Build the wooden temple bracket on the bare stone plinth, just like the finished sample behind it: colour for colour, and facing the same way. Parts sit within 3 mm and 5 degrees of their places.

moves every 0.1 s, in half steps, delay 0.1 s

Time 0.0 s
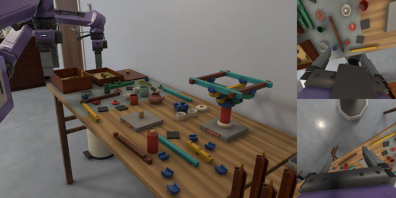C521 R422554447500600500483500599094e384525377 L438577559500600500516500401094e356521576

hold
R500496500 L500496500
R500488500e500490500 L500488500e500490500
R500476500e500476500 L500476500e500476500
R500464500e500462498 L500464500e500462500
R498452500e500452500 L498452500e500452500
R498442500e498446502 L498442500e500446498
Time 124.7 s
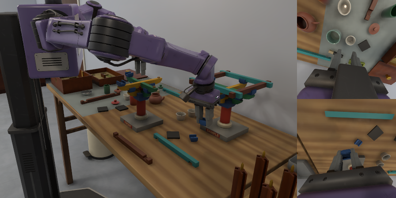C521 R547600450512598513423500564027e477520394 L489599601500600500429500570033e420513637

R451460538500452502500
R450462540500454502500e493496493
R448462542500454502500e493500493
R448464542500454500500e495496495
R448464542500454500500e495494495
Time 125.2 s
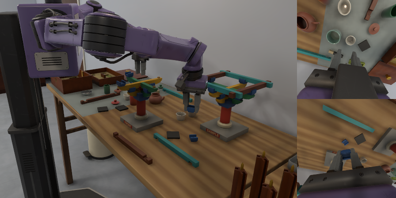C521 R537592458507599516407500537027e475519392 L489599601500600500429500570033e420512637

R448464540500454500500
R448462540500454500500
R448462540500454502500
R448462540500454502500
R448462542500454502500
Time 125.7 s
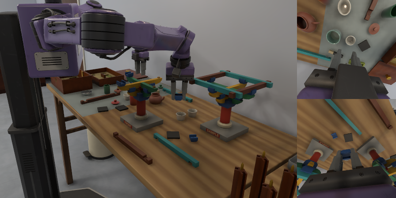C521 R525583468500599517400500499027e475516392 L489599601500600500429500570033e420512637

R448462542500454500500
R448462540500454500500
R448462540500454500500
R448462540502454502500
R451466538500454502500
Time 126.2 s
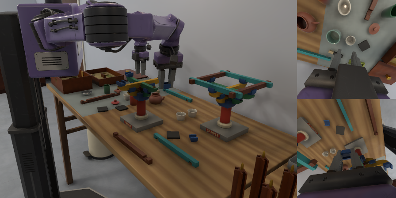C521 R515575475495599516405500468027e476514393 L489599601500600500429500570033e420512637

R453474536500454502500e516496516
R460492531500462500500e514502514
R468516526502476500500
R482526518
R491522509
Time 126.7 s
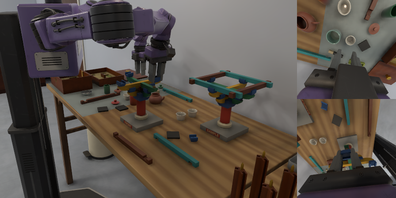C521 R505574483490598514418500443027e480513397 L489599601500600500429500570033e420512637

R498508502500500500500
hold
hold
R500500500
R500502500
R500504500
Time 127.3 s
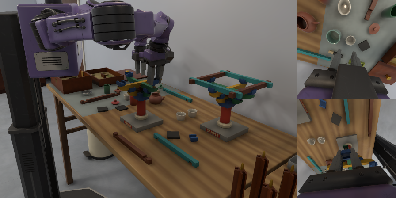C521 R505575483490598514418500443027e480513397 L489599601500600500429500570033e420512637

R500508500
R500510500
R500512500
R500514500
R500512500
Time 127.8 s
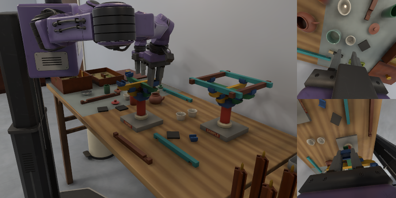C521 R505577483490598514418500443027e480514398 L489599601500600500429500570033e420512637

R500508500
hold
hold
hold
R500500500500500500512
hold
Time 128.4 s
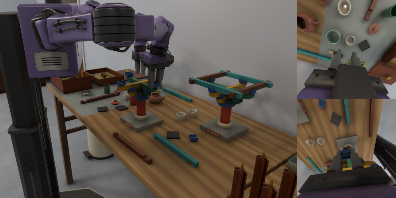C521 R505578483490598514418500443027e480514398 L489599601500600500429500570033e420512637

hold
hold
R500490498
R503468494
R514456486500502500500
R536470474498512500500
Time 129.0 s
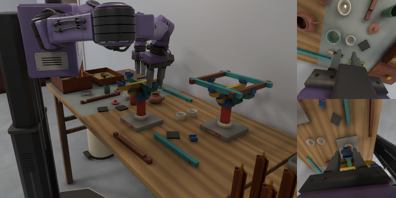C521 R505577483490598514418500443039e480514397 L489599601500600500429500570033e420512637

R557506463496522499500
R574544457494530499500e501520496
R581568452494534497503e504528501
R583580452494534497500e508532503
R583582452494536497500e509532505
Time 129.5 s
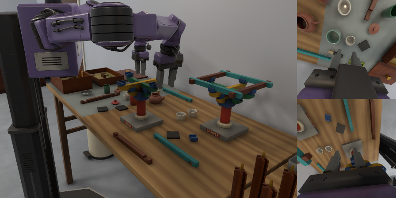C521 R519580475493599513409499459042e479516397 L489599601500600500429500570033e420513637

R583582452494536497500e515528512 Le500502500
R583586452494536497500e516528516
R581590454495536495500
R572592461495532495503
R554596473496524497500
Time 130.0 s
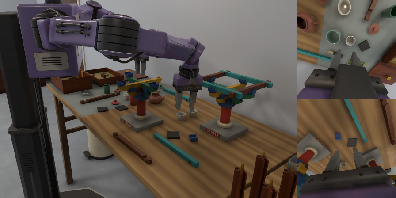C521 R535597465497599510402499482042e482521399 L489599601500600500429500570033e420513637

R536594485498514498500
R519584494e513538522
R508566501
R504538503
hold
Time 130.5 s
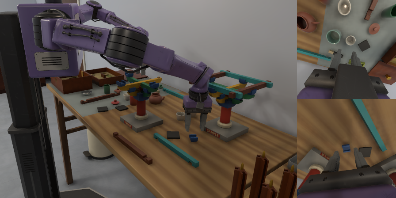C521 R543616461499600509400499493045e486528405 L489599601500600500429500570033e420513637

R500502500
hold
hold
R500518502
R499536504
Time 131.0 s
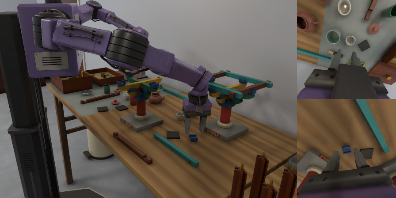C521 R543618462499600509400500493045e486529406 L489599601500600500429500571033e420513637

R497548506
R499546506
R500530502
hold
R500502500
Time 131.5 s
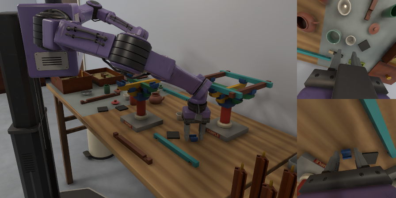C521 R543626463499600509400500493045e488532408 L489599601500600500429500571033e420513637

hold
R500498502500500500473
hold
R500500500
hold
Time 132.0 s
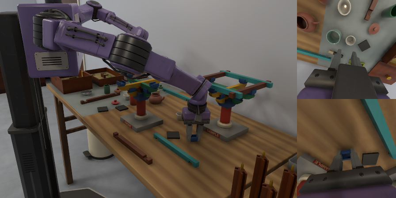C521 R543626463499600509400500493027e488533409 L489599601500600500429500570033e420513637

R500486498
R501458496e496486487
R501428496e489472476
R499408494e486464472
R494400501500504500500e485458474
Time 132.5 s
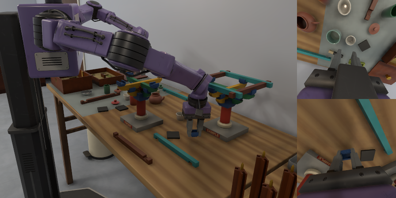C521 R543619462500600509400500493027e487530406 L489599601500600500429500571033e420513637

R486402514498510500500e490456481
R477412535498520500500e495460491
R467426554500530502500
R459436569500540502500
R453444579500544502500
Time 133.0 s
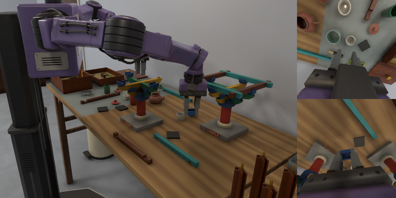C521 R539599468501600509400501506027e485521403 L489599601500600500429500570033e420513637

R451446582500546500500
R451446584500546500500e516466530
R451448584500546500500
R451448584502546502500
R451448584502546500500
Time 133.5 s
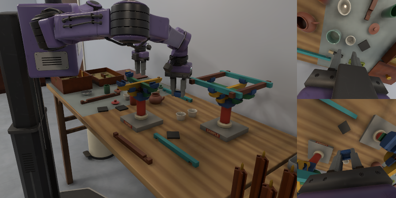C521 R528588486504600507408501540027e488513409 L489599601500600500429500570033e420513637

R451448584502546500500
R449446584500546500500e514450560
R451446584500546502500e513452568
R451450582500544500500e509454568
R456458577500544500500
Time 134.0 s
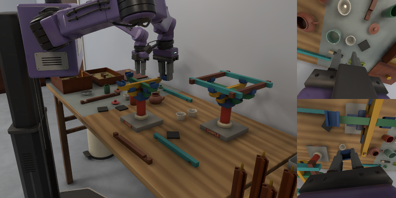C521 R516575506506600506430500571027e492500424 L489599601500600500429500570033e420513637

R463478564502536500500
R476508545502524500500
R489526525
R497524510
hold
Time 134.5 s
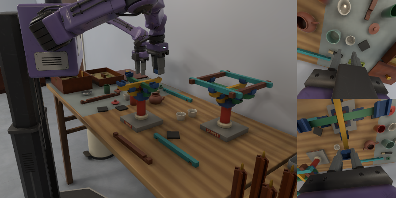C521 R511575516507600505443500582027e493496433 L489599601500600500429500570033e420513637

hold
R500498500500500500500
hold
R500500500
R498504498
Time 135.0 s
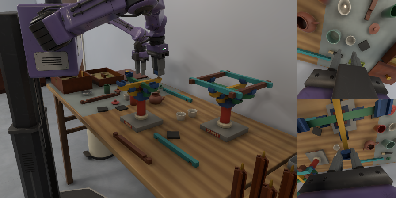C521 R511575516507600505443500582027e493497434 L489599601500600500429500570033e420513637

R496506497
R498510498
R498512500
R500514500
R500512500
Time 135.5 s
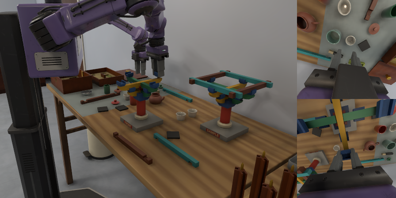C521 R511577516507600505443500582027e493497434 L489599601500600500429500570033e420513637

R500508500
hold
hold
hold
R498502498500500502512
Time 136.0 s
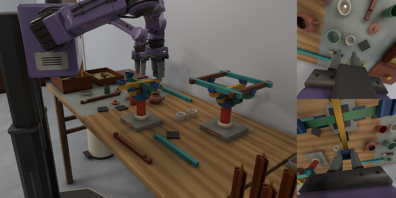C521 R511578516508600505443500582027e494497434 L489599601500600500429500570033e420513637

hold
hold
hold
R500490500e500502498
R498464498e495490493
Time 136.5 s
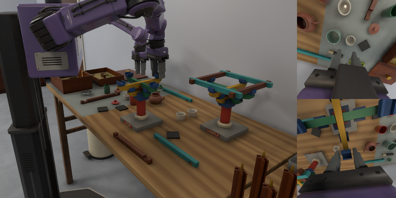C521 R511578516507600505443500582039e494498434 L489599601500600500429500571033e420513637

R495444493500504500500e488476486
R492440485500514500500e482466483
R489454478500524500500e482468482
R489472476500536502500e484472484
R489486474499542504497e486476486
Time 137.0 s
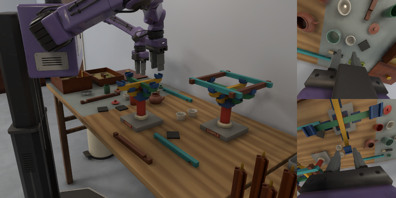C521 R509569513507600505450500587039e491493431 L489599601500600500429500570033e420513637

R491494475499544504500e485478488
R490494472499544504500e486480486
R490496472499544504500e484480484
R488496470499546504500e484482482
R488498470499546504500
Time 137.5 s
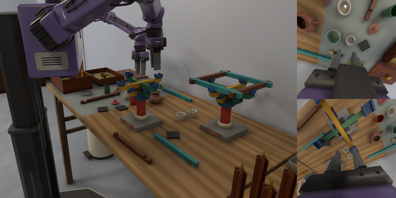C521 R507567507505600502485499599036e487488427 L489599601500600500429500570033e420513637

R490496470499544504500
R490496470499544504500
R490496472499544504500
R488498470499544504500e484486482
R488496470500544502497e485488480
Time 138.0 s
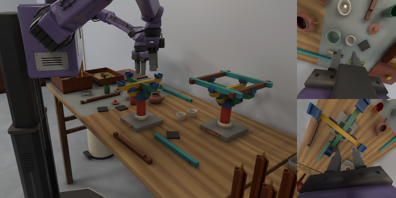C521 R505566500503600501519499598036e483483423 L489599601500600500429500570033e420513637

R488496470500544502500
R490496470499546504500
R490498472499546504500
R489498474499542504500
R491498479500534502500e484492484
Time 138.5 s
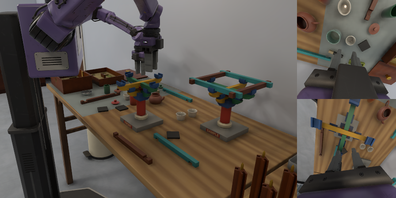C521 R503566495501600500548500588033e480481420 L489599601500600500429500570033e420513637

R492498483500526502500
R495498489
hold
hold
hold
B498500499
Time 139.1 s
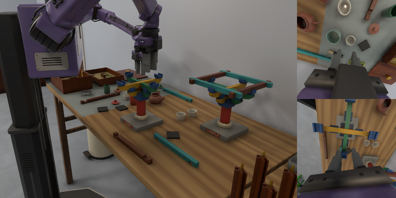C521 R501565492500600500561500580033e477479418 L489599601500600500429500570033e420513637

B490500497
B477500493
B462500488
B450501483
B441501479
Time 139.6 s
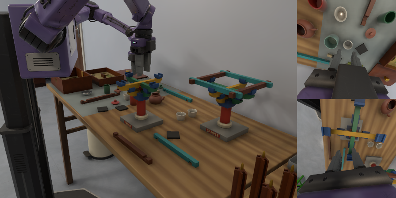C521 R492566488499600500562501578033e468479415 L481600597499600500431500572033e414513635

R494498497 B435501478
B433501479
B434501479
B439501480
B447501483
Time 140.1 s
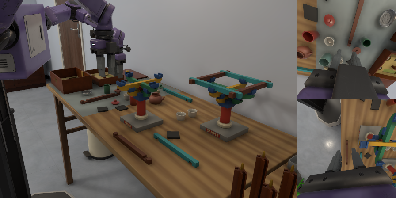C521 R454565475500600500568500573033e423479404 L453599585500600500437500577033e388513628

B457501485
B470501490
B484500496
hold
hold
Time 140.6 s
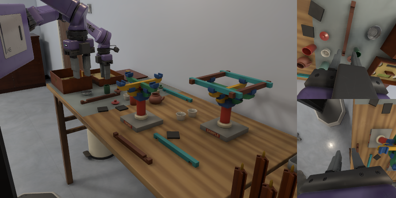C521 R439565471500600500570500571033e406479401 L442599581500600500439500579033e379513626

hold
hold
hold
hold
hold
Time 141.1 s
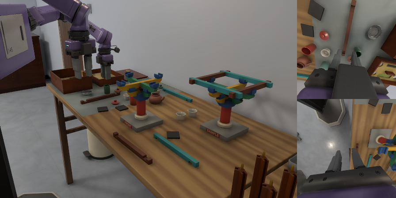C521 R440565471500600500570500571033e407479401 L442599581500600500439500579033e379513626

hold
L500524498
L499546496
L499572496
L501582496500502500500
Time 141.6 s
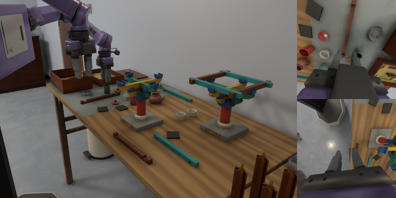C521 R440565471500600500570500571033e407479401 L442606581500600500439500579033e382514625

L501580496
L501566496
L501540496
hold
hold
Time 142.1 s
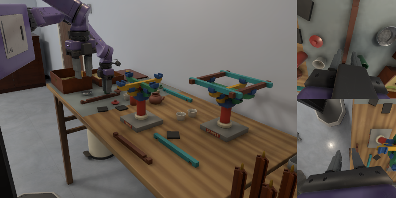C521 R441565471500600500570500571033e407479401 L442618580499600500440499580033e387516622

hold
hold
L500516500
L500532500e508516497
L500546500
L500542498
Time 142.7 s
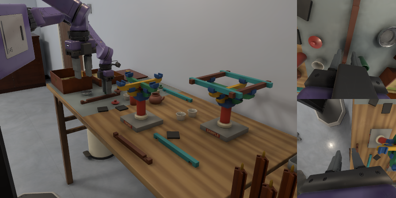C521 R440565471500600500570500571033e407479401 L442621580499600500440500580033e389517622

L500530500
hold
L498502500500500498500
hold
hold
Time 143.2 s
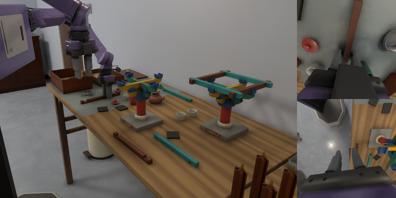C521 R440565471500600500570500571033e407479401 L442627580500600500440500580033e391520621

L500500500500500500475
hold
hold
hold
L500496500
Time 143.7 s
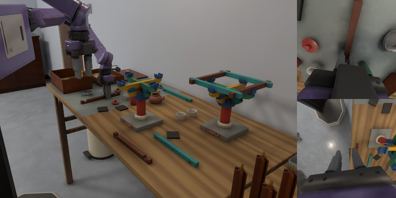C521 R440565471500600500570500571033e407479401 L442627580500600500440500580015e391520621

L500474500
L500448500
L500420498
L499406496
L498400488e464474515
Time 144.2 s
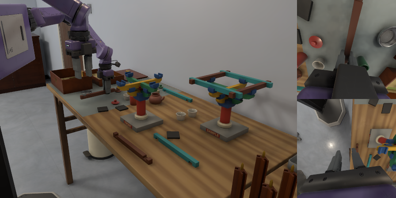C521 R440565471500600500570500571033e407479401 L442615580500600500440500580015e386515623

L495398477e470476510
L490400456500496502500
L486400438500494502500
L484404421500492502500
L483406415500492500500
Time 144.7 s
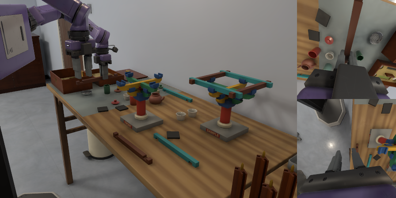C521 R440565471500600500570500571033e407480401 L441595572500600500438500578015e382511624

L482410411500492500500e528446471
L479410413500492500500e529446467
L479412413500492502500e529444463
L481414415500492502500
L484426425
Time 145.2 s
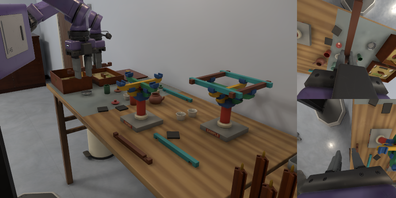C521 R440566471500600500570500571033e407479401 L436576553500600500433500574015e387499618

L488440442498496500500
L492466467
L496484485498498500500
hold
hold
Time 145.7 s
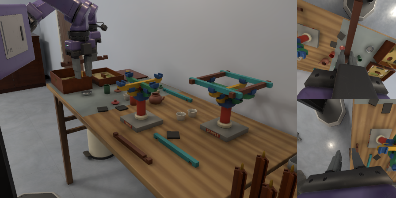C521 R440565471500600500570500571033e407479401 L434566543500600500431500573015e390490612

hold
B501500500
B508500497
B521500493
B537500488
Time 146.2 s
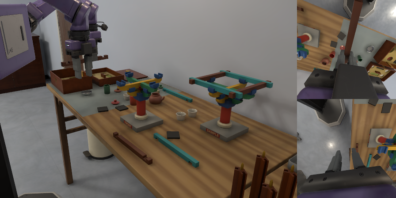C521 R442565470500600500571500570033e409479400 L437565543501600500432501573015e394490612

L512504500 B550499484
B560499481
B563499480
B562499482
B556499481
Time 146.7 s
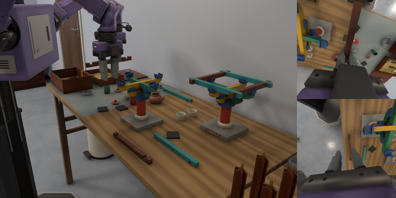C521 R468566465500600500575500566033e427479398 L467566538500600500436500577015e422490609

B546499485
B532500490
B516500495
hold
hold
